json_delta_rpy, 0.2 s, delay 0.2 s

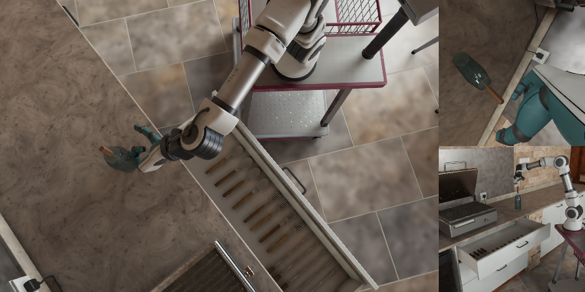R 640 -612 1215, -58 -71 -39, 78 -35 -52, 38, tips 16 9 125, 15 81 126, 6 43 74, -10 40 66. Camera 835 -407 2070, -20 1 -98, 4 100 1

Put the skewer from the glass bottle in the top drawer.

{"arm": {"position": {"x": 11.8, "y": -25.0, "z": 0.4}, "rotation": {"roll": -0.4, "pitch": -11.1, "yaw": -3.9}, "grip": 0.33, "thumb": {"thumb_x": -0.1, "thumb_y": 1.5, "thumb_z": 0.0}, "index": {"index_x": 0.0, "index_y": -1.1, "index_z": 0.0}}}
